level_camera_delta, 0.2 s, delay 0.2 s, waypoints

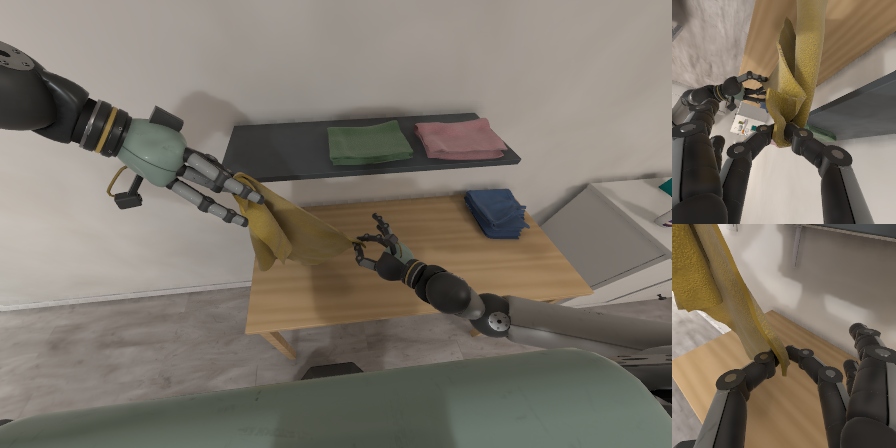R 64 493 321, -64 33 70, 68 -20 71, 0, tips 0 -9 145, 23 78 145, 0 7 148, -23 78 145. L -174 261 293, 60 75 27, -50 10 86, 0, tips 0 7 144, 23 -78 145, 0 -5 148, -23 -78 145. Base. Head -6 52. Camera 766, 0 79 61, 100 0 0

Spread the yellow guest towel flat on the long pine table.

R529486495491480488500t500527484i500500500m500459471r500500500 L490531491502511503500t500475486i500500500m500541470r500500500 E500499
